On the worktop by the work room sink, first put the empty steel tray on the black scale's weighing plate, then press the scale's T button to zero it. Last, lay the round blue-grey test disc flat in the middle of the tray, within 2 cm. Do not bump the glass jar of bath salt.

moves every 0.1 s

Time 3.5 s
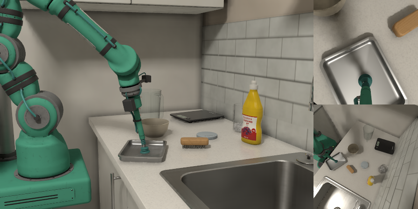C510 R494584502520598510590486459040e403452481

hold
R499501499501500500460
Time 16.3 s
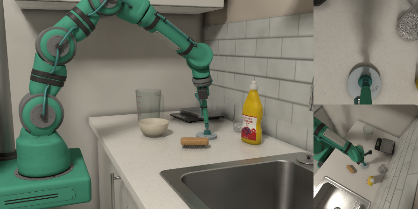C510 R552582551515598516598488483040e463462504

R499501499500500500460
hold
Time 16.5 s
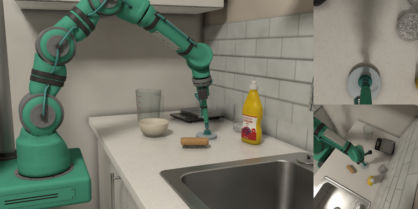C510 R552582551515598516598488483040e463462504

hold
hold
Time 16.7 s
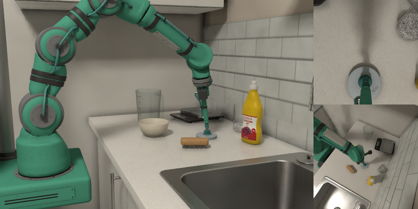C510 R552582551515598516598488483040e463462504

hold
hold
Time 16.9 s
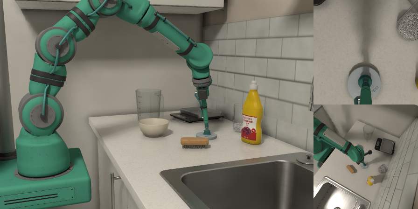C510 R552582551515598516598488483000e463463504

hold
hold
R501500500501500499500
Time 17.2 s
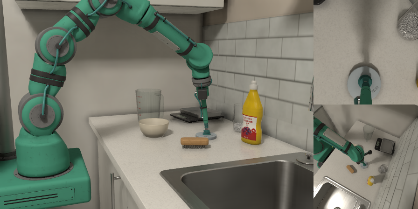C510 R552582551514598515598488483000e463463504

R501498501
R501489501
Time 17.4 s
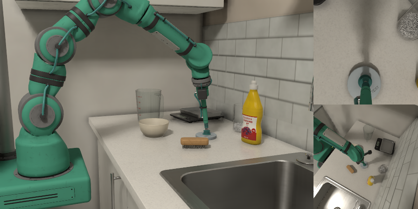C510 R552582551515598516598488483000e463462504

R501478504
R501473517
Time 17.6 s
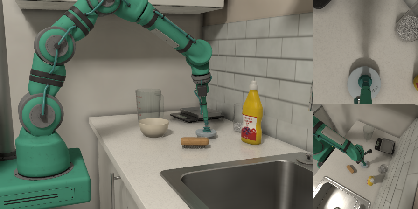C510 R552577551515598516598488483000e461461503

R501474532
R501479542
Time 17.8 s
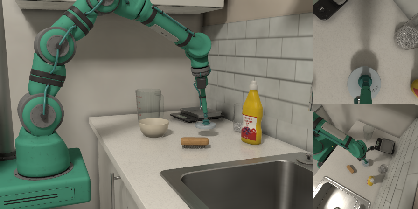C510 R551572558515598516598488483000e461461505

R502484547501499500500
R502488550
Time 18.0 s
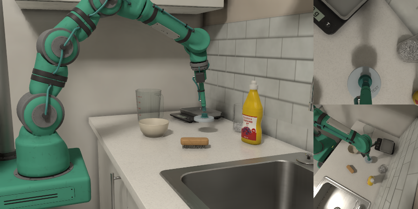C510 R551568568515598515598488484000e462463510

R503489551
R503492550
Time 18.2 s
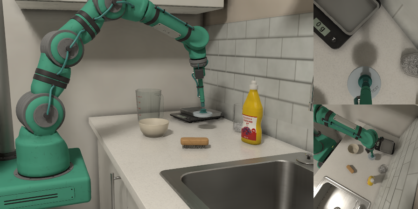C510 R552565580514598516598488484000e464465515

R503493550
R503495551
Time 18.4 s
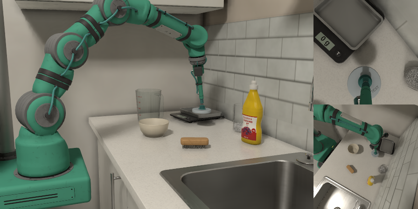C510 R552564591514598516598488484000e467469521

R503496551502499499500
R503498551
